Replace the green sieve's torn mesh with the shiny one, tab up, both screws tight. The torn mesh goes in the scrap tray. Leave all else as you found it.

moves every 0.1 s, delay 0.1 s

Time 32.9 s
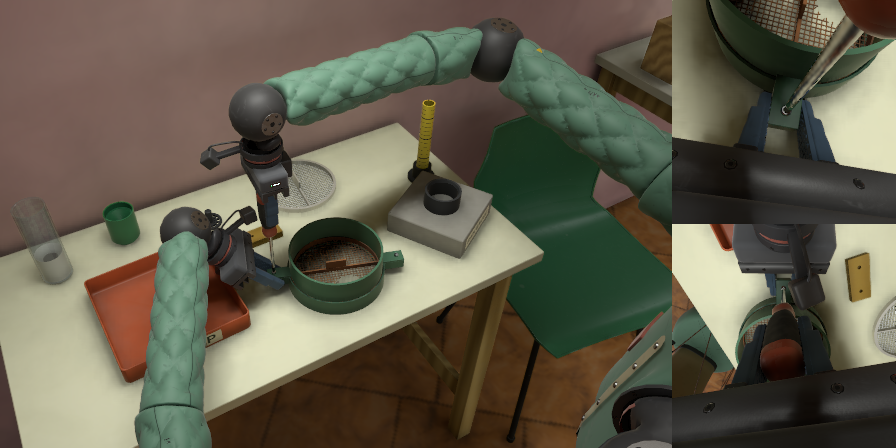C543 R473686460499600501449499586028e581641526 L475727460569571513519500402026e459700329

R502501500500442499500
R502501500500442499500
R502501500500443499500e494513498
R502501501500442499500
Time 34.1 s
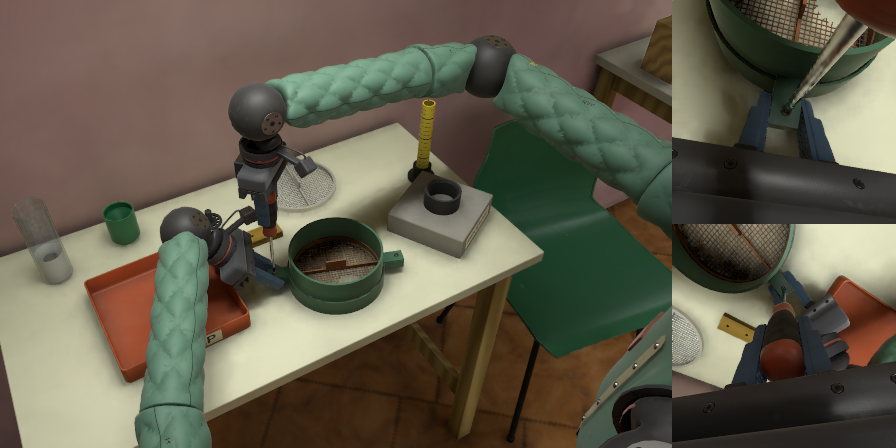C543 R473686460499600500493500400028e579650527 L475727461569571513519500402026e459700329

R502501500501465500500
hold
hold
R502501501501499499500
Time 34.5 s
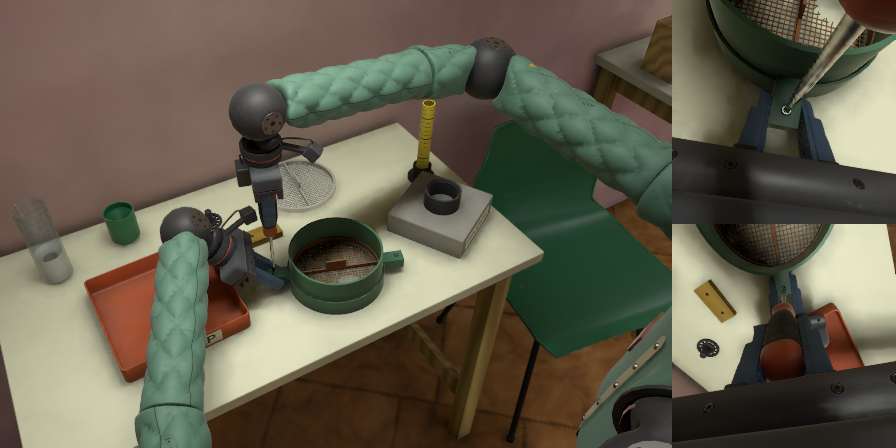C543 R473686460499600500523500403028e579650527 L475727461569571513519500402026e459700329

hold
hold
R502497501
R502493501500503499500
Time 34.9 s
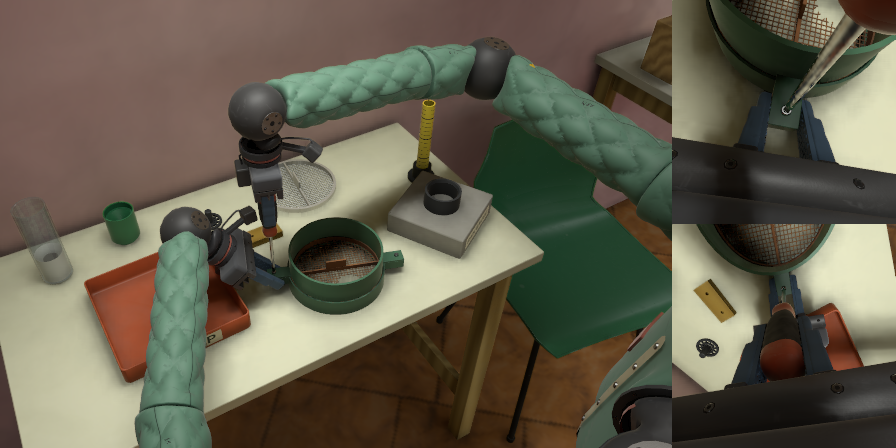C543 R473686460499600500523500403028e579650527 L475727461569571513519500402026e459700329

R502493501500522499500
R502495500501543500500e497497497
R502497500501554500500e497496497
R502497500500557500500
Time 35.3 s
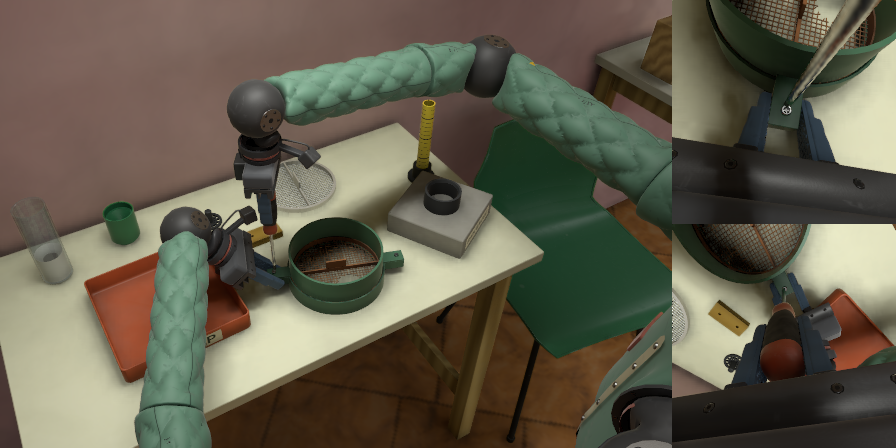C543 R473685460500600501484501401028e579649526 L475727461569571513519500402026e459700329

R502499500500556500500e498498498
R502499500500558500500
R502497500500557500500
R502498500500558500500e497497497
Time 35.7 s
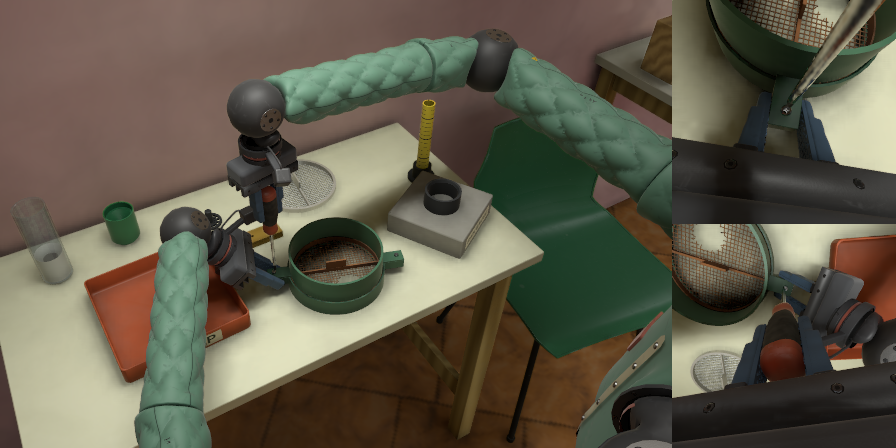C543 R473685460501600500412500452028e579646526 L475727461569571513519500402026e459700329

R502498500500557500500
R501498500501558500500
R502499500500556500500e498498498
R502498500500556500500
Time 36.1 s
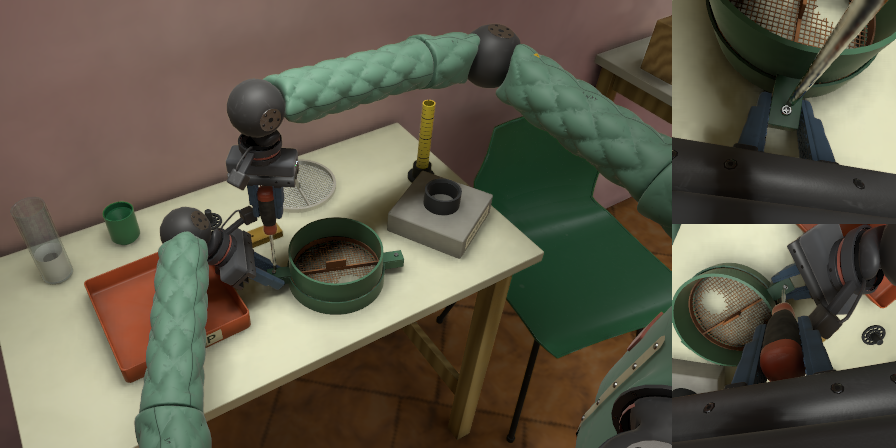C543 R473685460501600500405501531028e580643526 L475727461569571513519500402026e459700329

R502498500500556500500e497497497
R501498500500558500500
R501498500500557501500e498494497
R502498500500557500500
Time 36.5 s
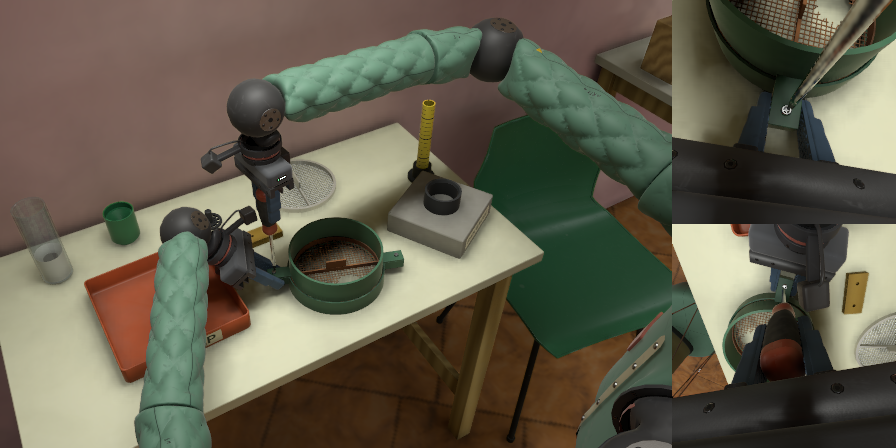C543 R473685460501600500448501585028e580640526 L475727461569571513519500402026e459700329

R502498500500557500500
R501498500500558500500e497494496
R501498500500556500500
R502498500500556500500
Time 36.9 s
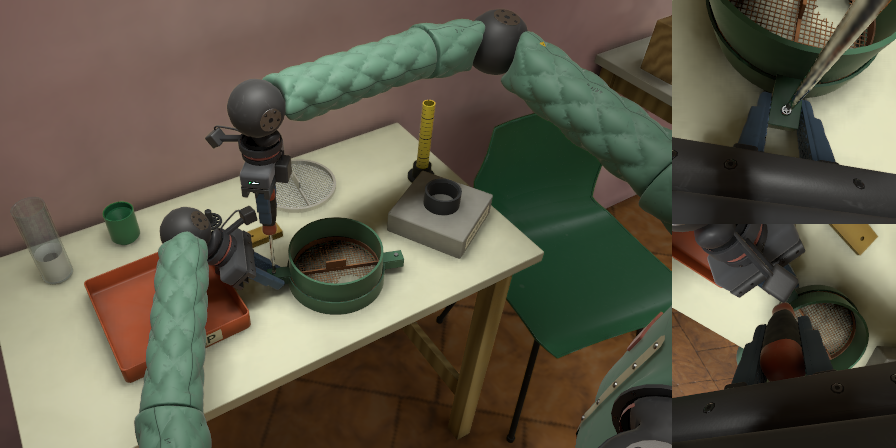C543 R473685460500600500525500597028e581636525 L475727461569571513519500402026e459700329

R502498500500557500500e497495496
R501498500500558500500
R501498500500558501500e497491495
R501499500500554501500
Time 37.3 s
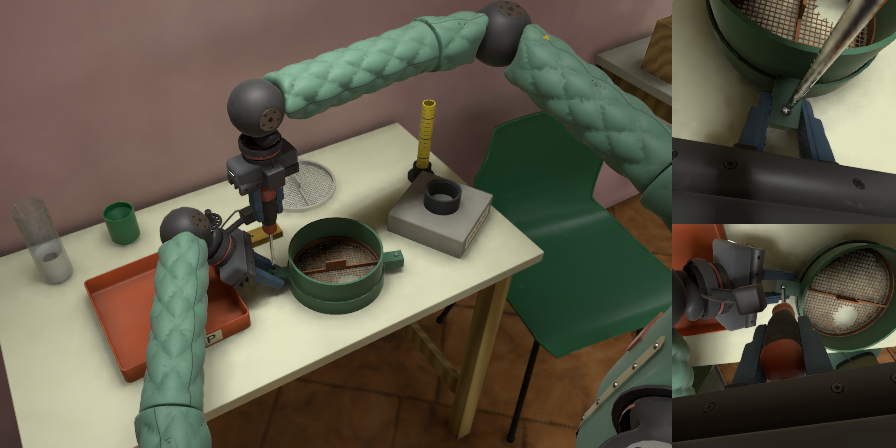C543 R473685460500600500587500549028e582632525 L475727461569571513519500402026e459700329

R502502500500535500500
R502506500500510500500
R501505500500480500500
R502501500500457500500e494514500
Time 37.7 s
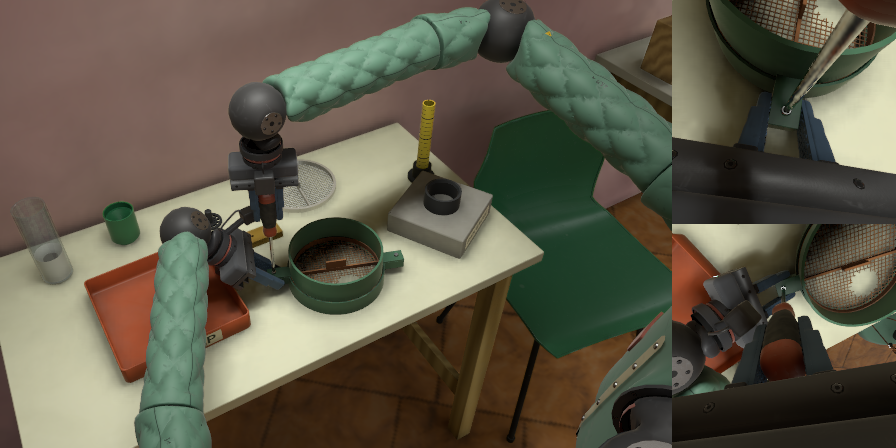C543 R473686460500600500599500514028e583629524 L475727460569571513519500402026e459700329

R502501500500445500500
R502501500500442500500
R502501501499443499500e493519500
R502501501499441499500
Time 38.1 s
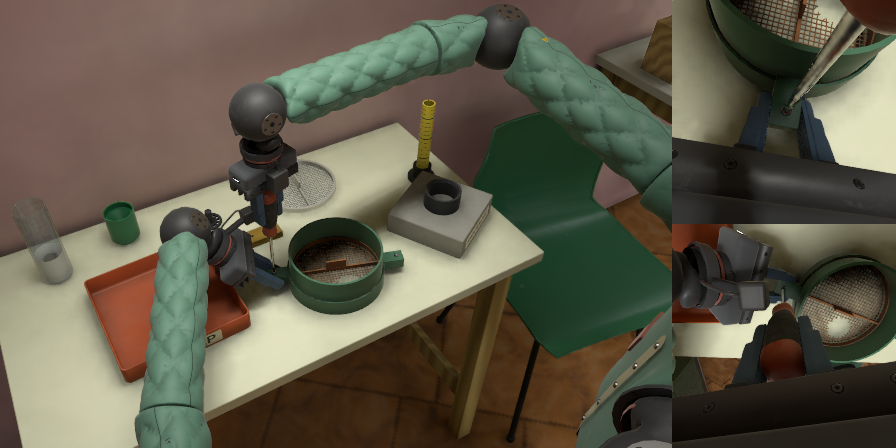C543 R473686460500600500563500578028e582633525 L475727460569571513519500402026e459700329

R502501500499442500500e494517500
R502501500500443500500
R502501500500442499500e494515499
R502501500500442499500
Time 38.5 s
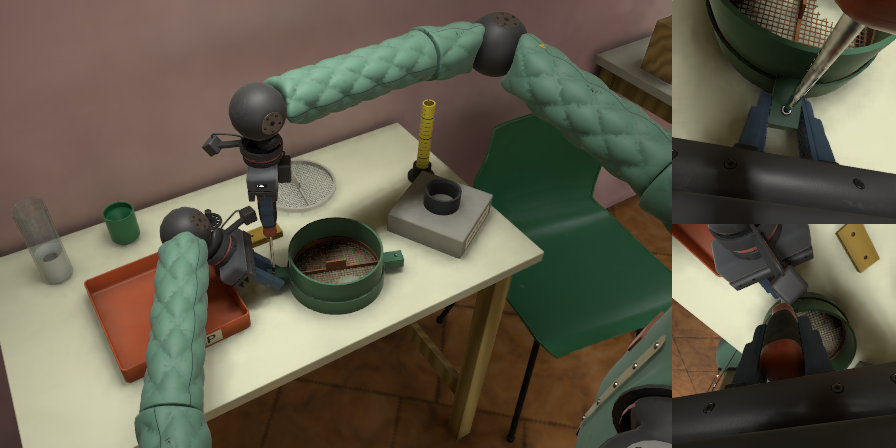C543 R473686460500600500487500599028e581638526 L475727460569571513519500402026e459700329

R502501500499442499500
R502501500499442499500e493515498
R502501500500441499500
R503501500500442499500
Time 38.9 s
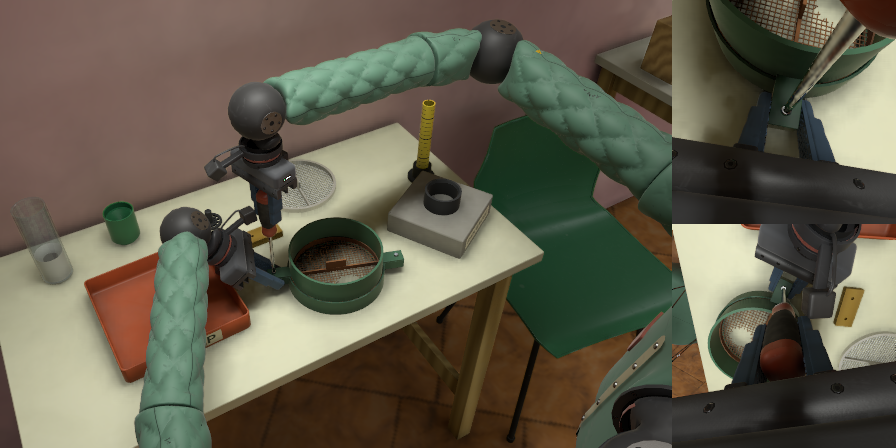C543 R473686460500600500419500559028e581641526 L475727460569571513519500402026e459700329

R502501500500442499500e494514498
R502501501500442499500
R502501500500441499500e495511498
R502501500500442499500
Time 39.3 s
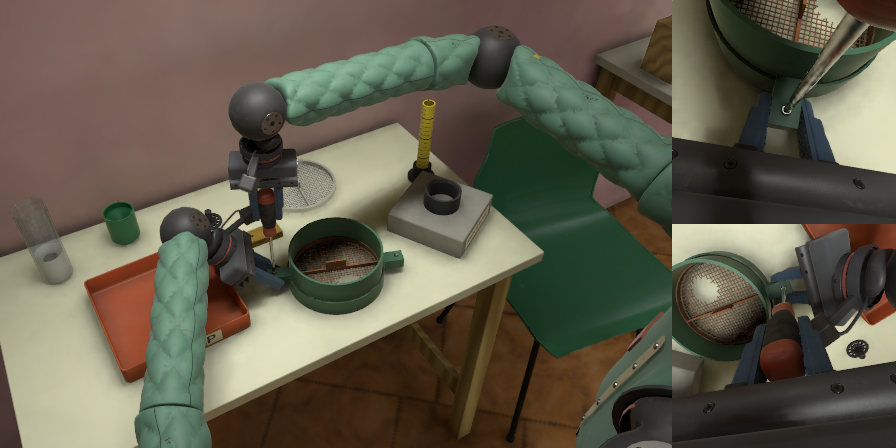C543 R473686460499600500401499483028e580645527 L475727460569571513519500402026e459700329

R502501500500441499500
R502501500500441499500e494511497
R502501501500442499500
R502501501501443499500
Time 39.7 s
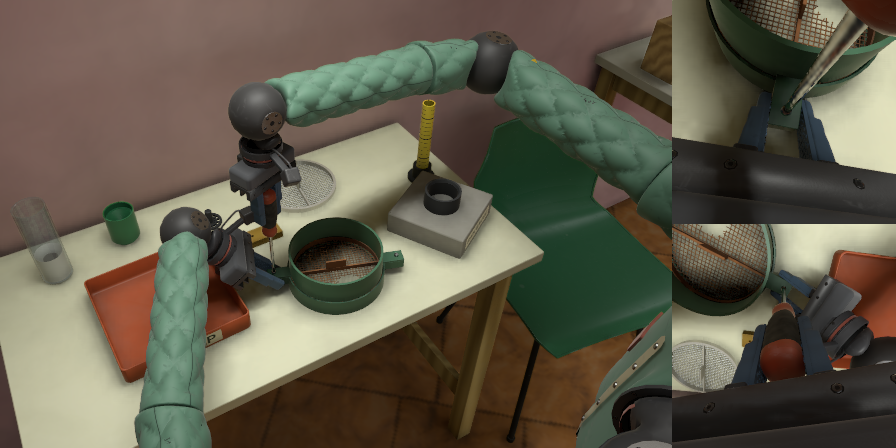C543 R473686460499600500453499411028e579648527 L475727460569571513519500402026e459700329

R502501500501442499500e494511497
R502501500501446499500
R503501501501464499500
hold
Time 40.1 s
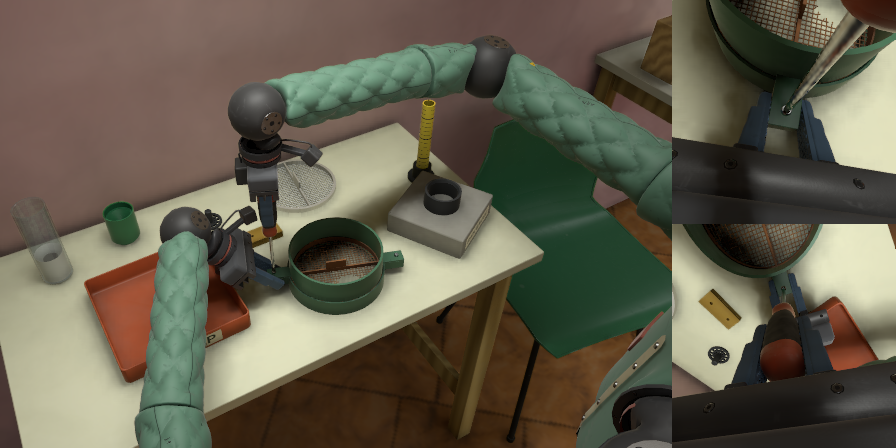C543 R473686460499600500518500402028e579650527 L475727461569571513519500402026e459700329

R502501501500497499500
hold
hold
R502497500
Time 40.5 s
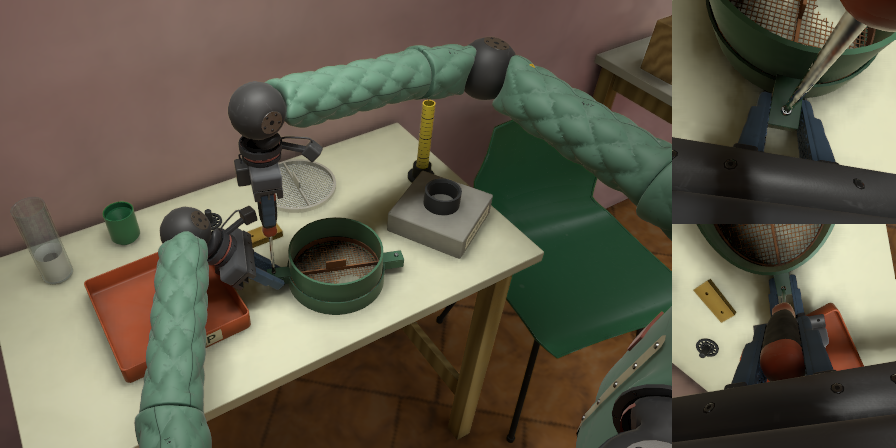C543 R473686460499600500523500403028e579650527 L475727461569571513519500402026e459700329

R503493500501503500500
R503492501501522500500e497496497
R502495501500543500500e497495497
R501497500500554500500e497497497
